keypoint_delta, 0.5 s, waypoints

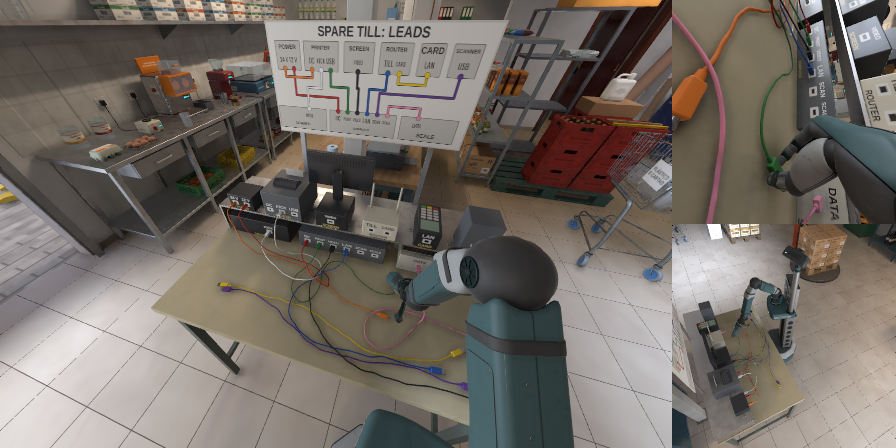R 245 751 472, 44 86 27, -53 0 85, 5, tips 15 31 125, 16 58 126, 7 45 62. Base. Head 32 42. Camera 766, 0 67 74, 100 0 0

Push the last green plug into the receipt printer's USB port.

R484527481524454565524454551t503515496i502487495m500500501 B500500500
